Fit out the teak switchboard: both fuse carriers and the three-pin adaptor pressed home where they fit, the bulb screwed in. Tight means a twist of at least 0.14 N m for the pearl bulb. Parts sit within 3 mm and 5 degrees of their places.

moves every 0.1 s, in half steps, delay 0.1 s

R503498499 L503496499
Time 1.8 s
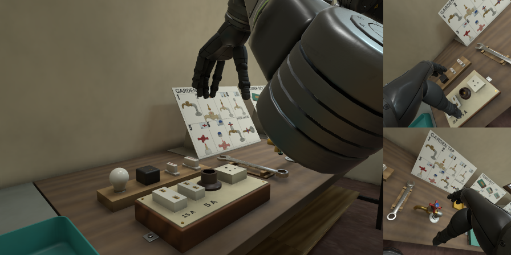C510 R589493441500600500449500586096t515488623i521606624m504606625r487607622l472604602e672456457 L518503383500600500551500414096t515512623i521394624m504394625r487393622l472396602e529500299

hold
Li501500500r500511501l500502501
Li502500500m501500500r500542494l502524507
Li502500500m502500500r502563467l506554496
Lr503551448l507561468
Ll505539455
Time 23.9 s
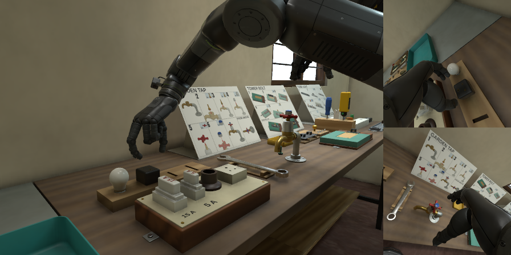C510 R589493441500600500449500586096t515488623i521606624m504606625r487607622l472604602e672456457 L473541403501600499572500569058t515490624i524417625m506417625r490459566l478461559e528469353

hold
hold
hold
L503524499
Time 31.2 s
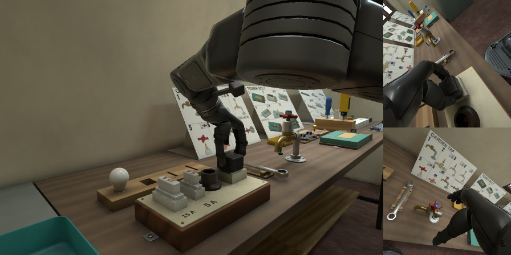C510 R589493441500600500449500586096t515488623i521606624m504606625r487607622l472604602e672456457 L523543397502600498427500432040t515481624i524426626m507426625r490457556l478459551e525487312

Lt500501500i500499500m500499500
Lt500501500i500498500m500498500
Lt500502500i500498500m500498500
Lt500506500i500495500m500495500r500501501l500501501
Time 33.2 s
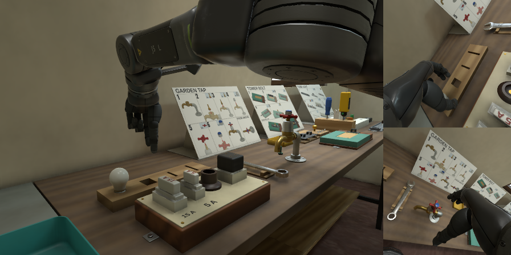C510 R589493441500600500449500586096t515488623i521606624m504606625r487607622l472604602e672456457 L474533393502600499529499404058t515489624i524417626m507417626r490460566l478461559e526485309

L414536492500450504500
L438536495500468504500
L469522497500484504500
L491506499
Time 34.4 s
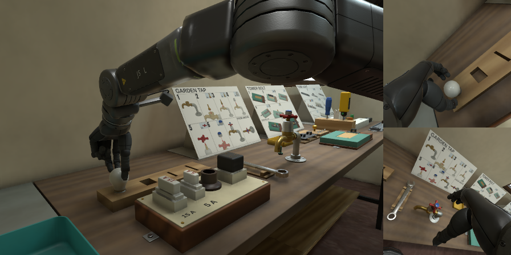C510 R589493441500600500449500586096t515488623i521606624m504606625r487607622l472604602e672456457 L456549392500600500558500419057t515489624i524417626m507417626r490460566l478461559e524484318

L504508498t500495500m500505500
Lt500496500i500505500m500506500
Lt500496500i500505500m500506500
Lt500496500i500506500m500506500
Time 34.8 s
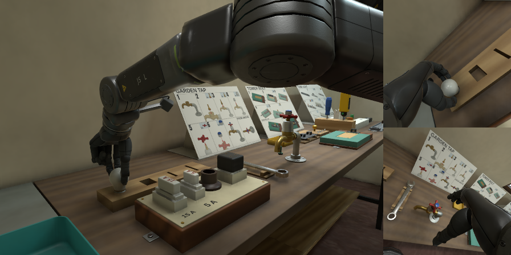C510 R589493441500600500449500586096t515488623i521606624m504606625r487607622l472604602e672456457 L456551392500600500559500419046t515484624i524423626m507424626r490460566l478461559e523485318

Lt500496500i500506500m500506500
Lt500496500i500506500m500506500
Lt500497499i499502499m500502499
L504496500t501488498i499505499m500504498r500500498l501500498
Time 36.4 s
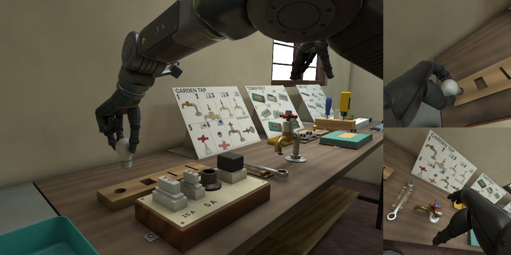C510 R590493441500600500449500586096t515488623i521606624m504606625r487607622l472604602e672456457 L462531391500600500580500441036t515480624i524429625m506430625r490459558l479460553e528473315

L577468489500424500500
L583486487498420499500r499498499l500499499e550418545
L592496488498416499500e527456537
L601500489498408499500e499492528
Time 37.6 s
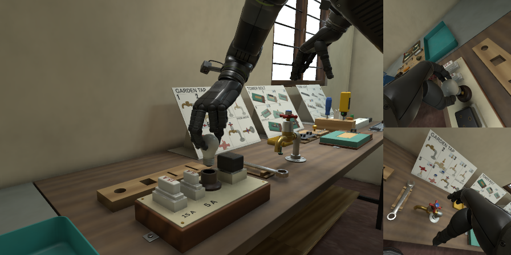C510 R589493441500600500449500586096t515488623i521606624m504606625r487607622l472604602e672456457 L509530385499600500569501572036t515480624i524429625m506430625r489457556l478458550e536453331

hold
hold
hold
hold
L502498501
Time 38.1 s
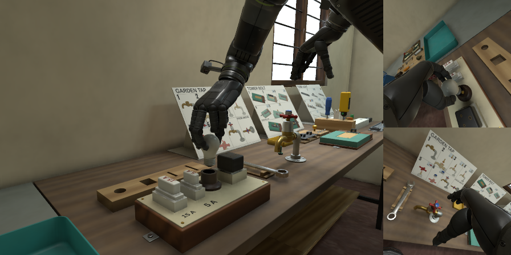C510 R589493441500600500449500586096t515488623i521606624m504606625r487607622l472604602e672456457 L510530385500600500570500572036t515480624i524429625m506430625r489457556l478458550e536453331

L502500501
hold
hold
hold
L501502498
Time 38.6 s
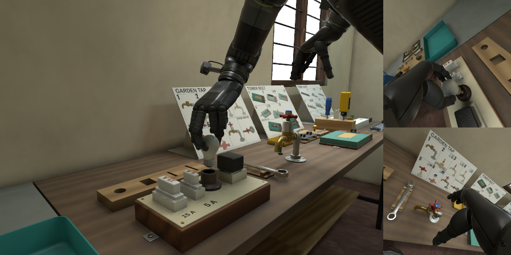C510 R589493441500600500449500586096t515488623i521606624m504606625r487607622l472604602e672456457 L510531385500600500570500572036t515480624i524429625m506430625r489457556l478458550e536453331

L501508498
L501512498498500499500
L503512499t503478495i498512497m500510497
L503512499500500500500
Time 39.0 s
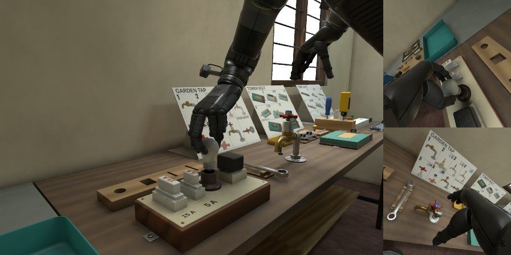C510 R589493441500600500449500586096t515488623i521606624m504606625r487607622l472604602e672456457 L509533385500600499570500572036t515480624i524429625m506430625r489457556l478458550e536454332

L503512499
L503510499
L503508499
hold
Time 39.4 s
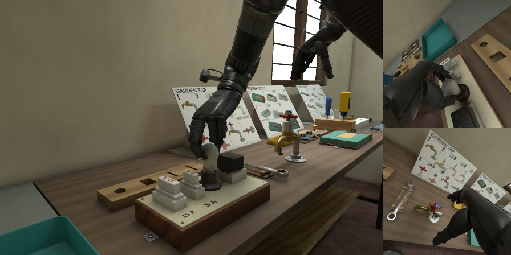C510 R589493441500600500449500586096t515488623i521606624m504606625r487607622l472604602e672456457 L509536385500600500570500572036t516480624i524429625m506430625r489457556l478458550e535455333

hold
L502498501500526500500
L502498501500558500500
L501498498500586500500
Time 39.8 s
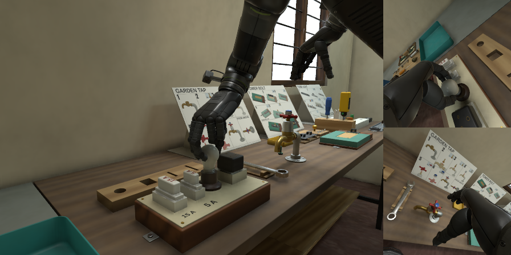C510 R589493441500600500449500586096t515488623i521606624m504606625r487607622l472604602e672456457 L509536385500600500578500563036t515480624i524429625m506430625r489457556l478458550e535455331

L503498499500604500500
L503498499502606501500
L503500502502600501500e502578389
L503500502499598502500e516560404
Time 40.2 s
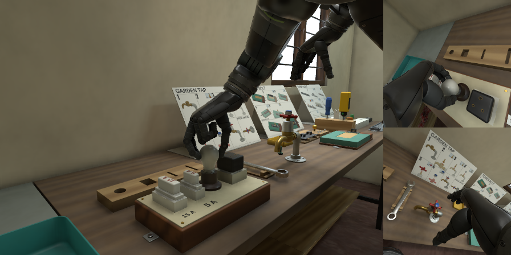C510 R589493441500600500449500586096t515488623i521606624m504606625r487607622l472604602e672456457 L509536385501600500600499496036t516480624i524429625m506430625r489457556l478458550e534465310

L504498500499596502500e529534422
L504500500500592500500
L504500500500586500500
L504498500500580500500
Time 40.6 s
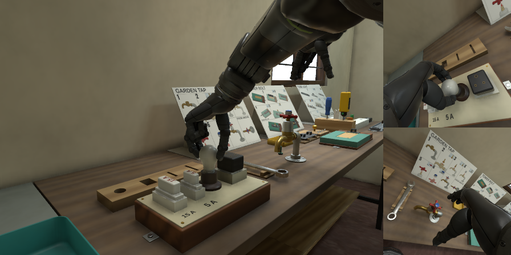C510 R589493441500600500449500586096t515488623i521606624m504606625r487607622l472604602e672456457 L509536386500600500575499434036t516480624i524429625m506430625r489457556l478458550e538474293

L503498499500576500500e504530479
L503498499500578500500e485572482
L504498498500582500500e475586494
L505500499500588500500
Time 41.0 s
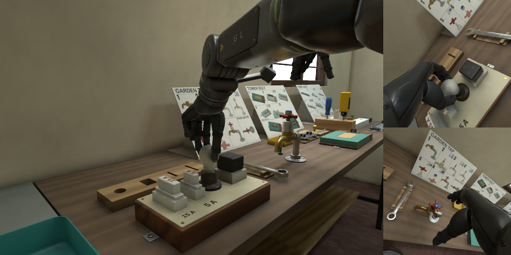C510 R590493441500600500449500586096t515488623i521606624m504606625r487607622l472604602e672456457 L509536386500600499528499404036t516480624i524429625m506430625r489457556l478458550e539482288

L505500499500596500500
L505498499500604500500
L504498498500612500500
L504500498500606500500t501484497i499509498m500507498
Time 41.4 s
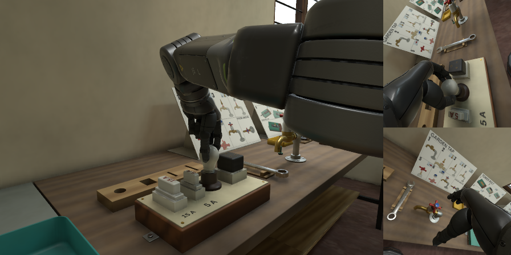C510 R589493441500600500449500586096t515488623i521606624m504606625r487607622l472604602e672456457 L510537386500600500459500409036t515480624i524429625m506430625r489457556l478458550e531497295

L504498498500580500500t500495500i500502500m500502500
L504498498499542502500t500501500i500499500m500499500
L502498497497492501500t500501500i500498500m500498500
L502498497497448501500t500501500i500498500m500497500
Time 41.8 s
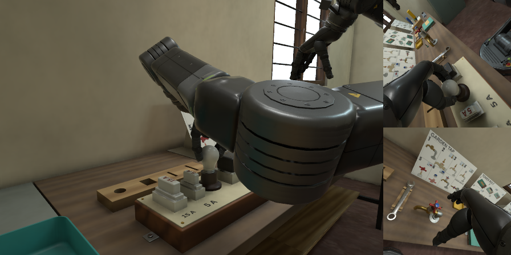C510 R589493441500600500449500586096t515488623i521606624m504606625r487607622l472604602e672456457 L510537386500600501422500438039t515483625i524428625m506429626r489457556l478458550e524511310

L502498497499414502500t500501500i500497500m500497500
L502496497500396500500t500505500i500494500m500493500r500501502l500501501
L501496498500392500500t500504500r500502504l500501503e553408425
L500496500502398501500t500502500r501503505l501502506
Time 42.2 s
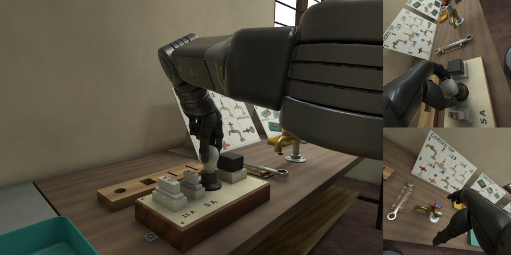C510 R590493441500600500449500586096t515488623i521606624m504606625r487607622l472604602e672456457 L510537385500600499472499404048t515486625i524423625m506423626r490458557l478459551e530498296

L500496500502406501500t500499500r500501506l501500504e541424467
L500498500502414501500r500500504l501500502
L502496501501416503500r500499503l500500502
L503496502501420503500r500500502
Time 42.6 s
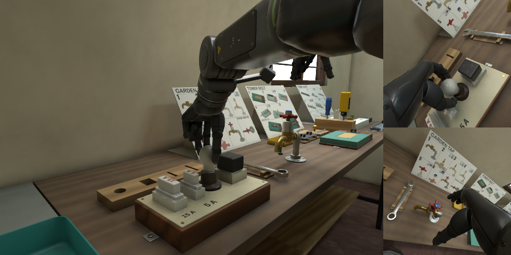C510 R590493441500600500449500586096t515488623i521606624m504606625r487607622l472604602e672456457 L509537385500600499538499407050t515486625i524421625m506421626r490459563l478460556e539482288

L503496502500420500500r500500502e495468523
L502496501500420500500l500500502
L500496500502420501500r500500501
L500498500502420501500r500501501
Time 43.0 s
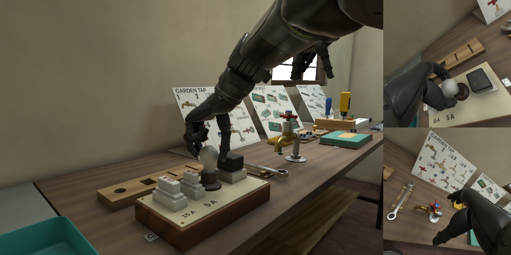C510 R590493441500600500449500586096t515488623i521606624m504606625r487607622l472604602e672456457 L510536385500600499582499443050t515486625i524421625m506421626r490459565l478460558e538476293

L501498498500420500500l501501501
L501498498500420500500
L502496501500420500500
L503496502500414500500
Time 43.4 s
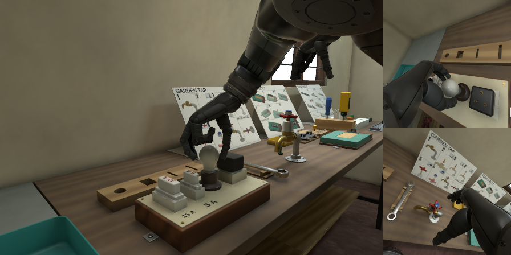C510 R589493441500600500449500586096t515488623i521606624m504606625r487607622l472604602e672456457 L509536385500600500600500497050t515486625i524421625m506421626r490460566l479461560e532474305

L504498500500400500500e508424613
L503498499500402500500t500495500i500505500m500506500
L503496499500422500500
L503496499500450500500t500495500i500505500m500506500
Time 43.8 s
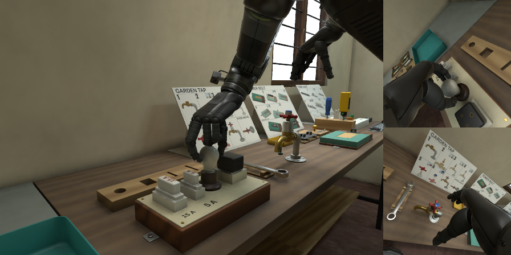C510 R590493441500600500449500586096t515488623i521606624m504606625r487607622l472604602e672456457 L509536385500600499580500560045t515484625i524424625m506424626r490460566l479461560e533459326

L503496499500476500500t500495500i500505500m500506500
Lt500500499i500505500m500506500
Lt501499500i500501500m500502500
L503498499t501490498i499503499m500504498r500500499l500500499
